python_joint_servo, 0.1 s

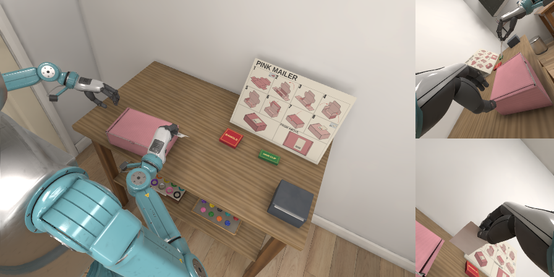R joints 11 40 -50 132 -59 -57 80, 459 -145 179, 83 6 -55, 55 4 83, 0, tips 15 42 123, 21 53 125, 4 53 125. L joints 35 54 -39 106 95 -38 -42, 492 169 137, 24 -37 -90, -43 79 -44, 37, tips 15 -21 124, 21 -73 126, 5 -73 125. Torso joints 320. Base. Camera -12 -474 841, 60 25 -76, 47 -88 8
right.servo_j([0.190, 0.691, -0.880, 2.295, -1.038, -1.001, 1.396])
right.gripper.move(0.000)
right.move_thumb(0.015, 0.042, 0.123)
right.move_index(0.021, 0.053, 0.125)
right.move_middle(0.004, 0.053, 0.125)
left.servo_j([0.617, 0.944, -0.688, 1.854, 1.652, -0.668, -0.741])
left.gripper.move(0.037)
left.move_thumb(0.015, -0.021, 0.124)
left.move_index(0.021, -0.073, 0.126)
left.move_middle(0.005, -0.073, 0.125)
torso.move(0.320)
base.move(0.000, 0.000, 0.000)

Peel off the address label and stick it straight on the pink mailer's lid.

right.servo_j([0.242, 0.511, -0.967, 2.210, -1.105, -1.018, 1.323])
right.move_thumb(0.017, 0.051, 0.120)
right.move_index(0.020, 0.046, 0.122)
right.move_middle(0.005, 0.050, 0.123)
left.servo_j([0.821, 0.864, -0.798, 1.789, 1.508, -0.864, -0.577])
torso.move(0.319)
